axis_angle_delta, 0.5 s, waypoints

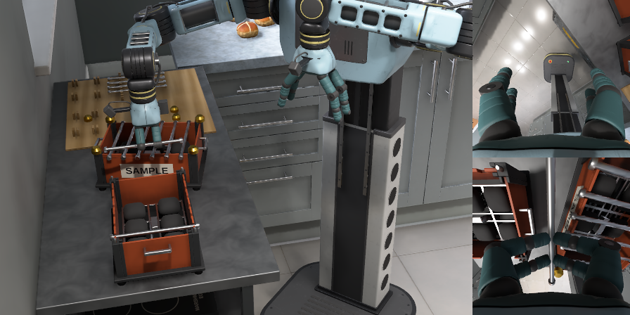R 514 -259 135, 0 2 -100, -71 -70 -1, 1, tips 19 -8 107, 19 9 108, -19 9 108, -19 -8 108. L 397 109 296, 0 0 -100, 0 -100 0, 112, tips 19 66 131, 19 -66 131, -19 -66 131, -19 66 131. Base. Camera 1554 735 960, -70 -50 -51, -56 82 -4

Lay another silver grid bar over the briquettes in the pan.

right position: 8.8 8.6 -1.8; rotation: -1.00 0.00 -0.03 1.1; gripper: 0.0; thumb: 0.0 0.9 -0.7; index: 0.0 -1.6 -1.4; middle: 0.0 -1.5 -1.3; ring: 0.0 1.4 -1.3
left position: 0.0 0.1 0.0; rotation: -0.81 0.59 0.01 0.2
base: 0.0 0.0 0.0
